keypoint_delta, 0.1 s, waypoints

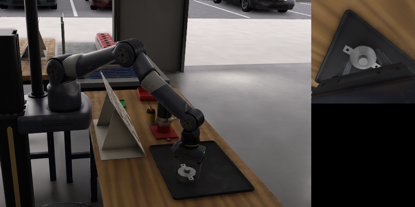R 151 740 1177, -1 100 1, -91 -1 42, 71. Base. Camera 783, 2 36 93, 100 -4 0

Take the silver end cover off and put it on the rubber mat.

R501521500490499502508499494 B500499500
